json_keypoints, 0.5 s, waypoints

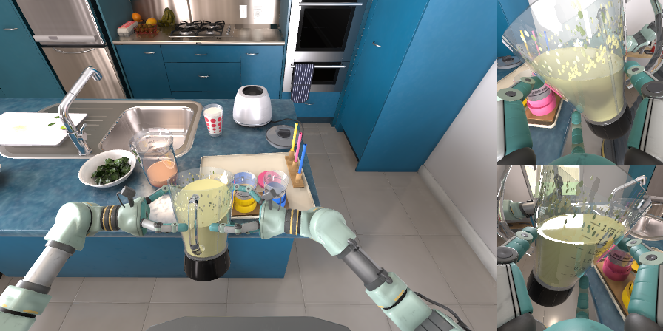R 466 58 141, 21 97 -11, 83 -24 -50, 116, tips 0 -76 145, 50 43 145, -44 35 146. L 467 164 140, 16 -98 -12, -84 -20 51, 118, tips 0 77 146, 44 -46 145, -47 -36 146. Base. Head 0 43. Camera 112 2 643, 73 0 -69, 0 -100 0
{"right": {"points": [440.8, -58.6, 154.2, 409.5, 74.2, 175.3, 522.9, 41.8, 107.2], "thumb": [0.0, -75.8, 145.5], "index": [50.2, 43.2, 145.5], "middle": [-44.5, 34.8, 146.2]}, "left": {"points": [447.4, 281.8, 154.9, 409.4, 150.2, 174.9, 524.8, 178.4, 105.1], "thumb": [0.0, 77.4, 145.6], "index": [44.5, -45.9, 145.3], "middle": [-47.1, -36.0, 146.1]}, "base": [0.0, 0.0, 0.000], "head": [0.001, 0.750]}

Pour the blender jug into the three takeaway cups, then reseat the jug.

{"right": {"points": [438.9, -45.6, 148.6, 413.4, 85.1, 166.6, 512.2, 57.2, 102.5], "thumb": [0.0, -67.0, 147.7], "index": [50.7, 29.3, 147.7], "middle": [-43.3, 24.6, 146.8]}, "left": {"points": [446.6, 268.7, 148.6, 414.0, 139.2, 166.9, 515.5, 162.6, 102.0], "thumb": [0.0, 67.5, 148.4], "index": [50.2, -29.1, 147.7], "middle": [-43.7, -24.9, 147.0]}, "base": [0.0, -0.2, 0.000]}
